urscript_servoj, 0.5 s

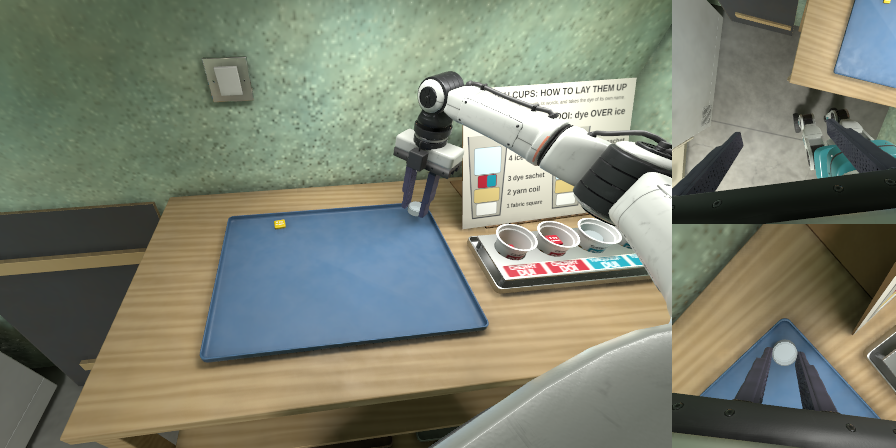R joints 70 54 -64 65 75 -94 81, 538 -458 39, 0 -1 -100, -95 -30 0, 36. L joints -8 140 42 92 -36 106 -146, 342 278 426, 0 0 -100, 0 -100 0, 128. Torso joints 377. Base. Head -28 43. Camera 143 -39 492, 65 -34 -68, -47 -88 0
servoj([1.2214, 0.9401, -1.1148, 1.1431, 1.3090, -1.6393, 1.4156]) # right
rq_move(184) # right
servoj([-0.1475, 2.4487, 0.7353, 1.6118, -0.6330, 1.8568, -2.5397]) # left
rq_move(0) # left
set_torso([0.377])
set_base([0.000, 0.000, 0.0000])
set_head([-0.4890, 0.7510])

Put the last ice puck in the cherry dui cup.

servoj([1.2674, 1.1951, -1.0940, 1.4308, 1.4276, -1.7477, 1.4644]) # right
rq_move(191) # right
servoj([-0.1481, 2.4498, 0.7356, 1.6090, -0.6326, 1.8582, -2.5407]) # left
set_base([0.000, 0.000, -0.0003])
set_head([-0.4879, 0.7508])
